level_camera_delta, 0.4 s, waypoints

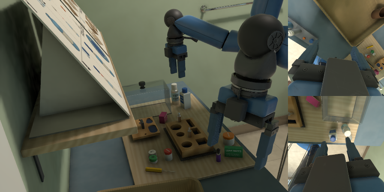R 90 438 1171, 0 100 1, -43 -1 90, 54. L 140 358 488, -20 98 -6, -68 -9 72, 94. Base. Camera 1412, -5 41 91, 99 12 0

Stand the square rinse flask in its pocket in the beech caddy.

R537515493499502499500 L501500499500499500500 B500500500
